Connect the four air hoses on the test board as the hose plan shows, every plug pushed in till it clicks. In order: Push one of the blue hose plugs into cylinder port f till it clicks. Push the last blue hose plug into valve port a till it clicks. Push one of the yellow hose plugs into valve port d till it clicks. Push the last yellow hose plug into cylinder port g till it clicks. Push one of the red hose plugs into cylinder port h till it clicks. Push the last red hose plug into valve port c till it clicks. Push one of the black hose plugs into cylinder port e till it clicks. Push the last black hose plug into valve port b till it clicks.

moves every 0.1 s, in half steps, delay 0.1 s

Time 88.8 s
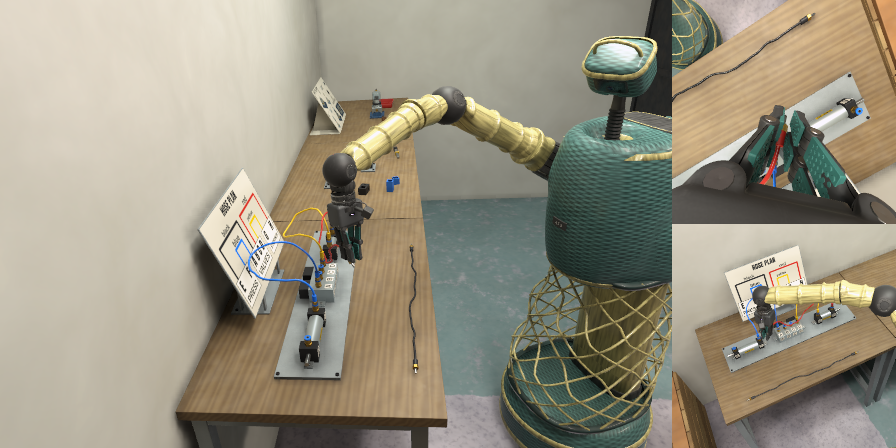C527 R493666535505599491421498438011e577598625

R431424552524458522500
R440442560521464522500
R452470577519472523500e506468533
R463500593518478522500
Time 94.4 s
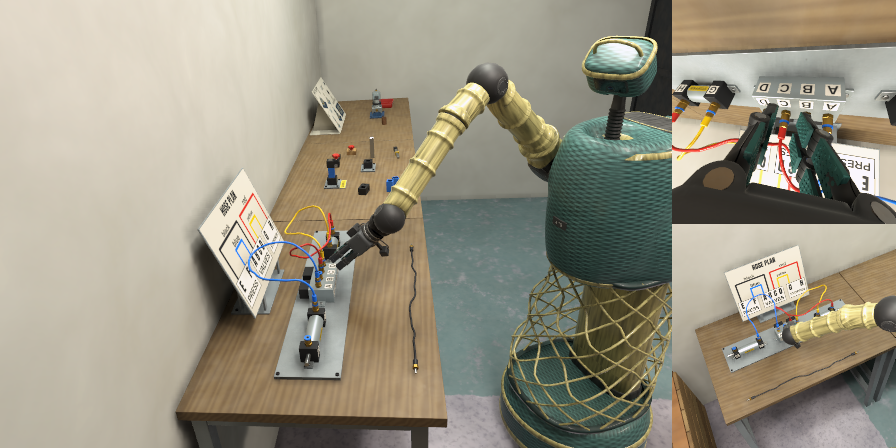C527 R489694572438571533453500412027e601580607

R532488497e506482523
R516496498e499492513
hold
hold
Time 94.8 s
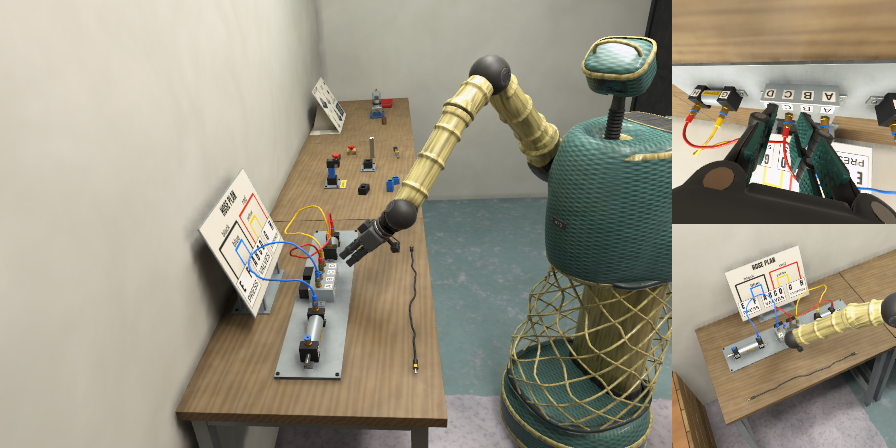C527 R495692571438571533453500412027e604576611

hold
hold
B501500501
B507500511
B518500527
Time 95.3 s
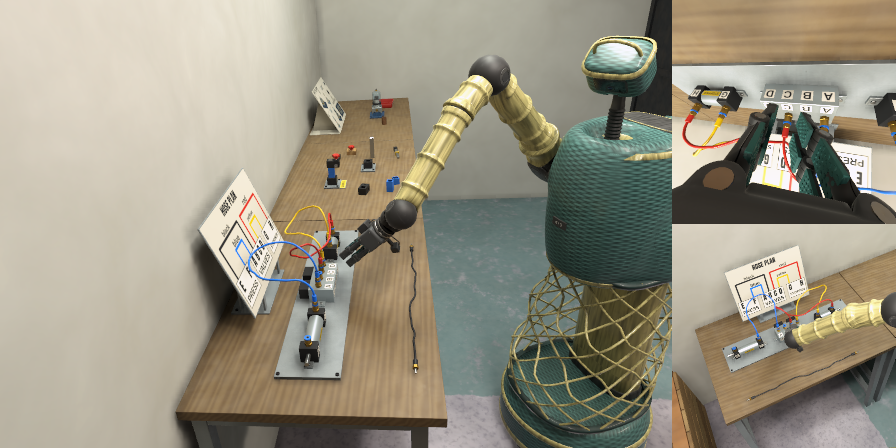C527 R495691568438571532454500411027e603575610

R497504492 B530501544
R496506491 B538502556
R500502493 B541502560
B539502556
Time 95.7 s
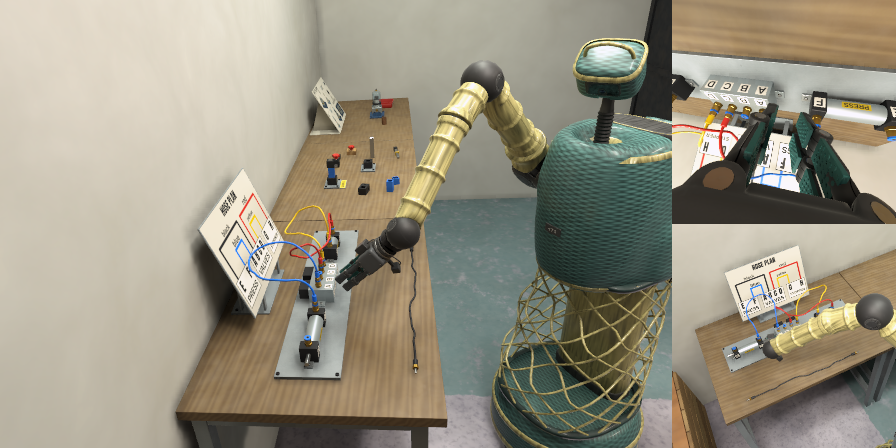C527 R491692534434571524466500406027e594576594

B531501546
B520501530
R502496506
R501494509
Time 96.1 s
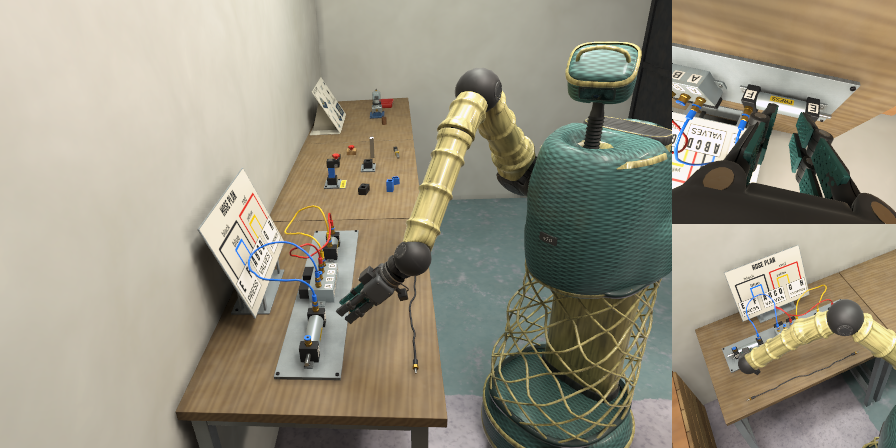C527 R491692504432571517477500403027e586576573

hold
hold
hold
hold
